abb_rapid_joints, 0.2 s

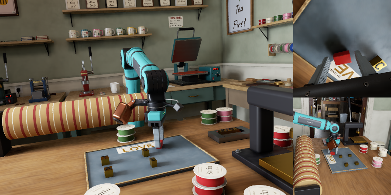R joints -14 6 98 0 76 116, 692 160 32, 0 0 -100, 98 -20 0, 58. Base. Camera 1525 173 346, -98 -6 -17, -4 100 -8
MoveAbsJ [-14.3,5.9,98.0,-0.2,76.1,115.7], vmax, fine, tool0;
g_MoveTo 57.7;
Set_base [0.0,0.0,0.0];

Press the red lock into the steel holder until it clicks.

g_MoveTo 17.7;
Set_base [-0.1,0.0,0.0];
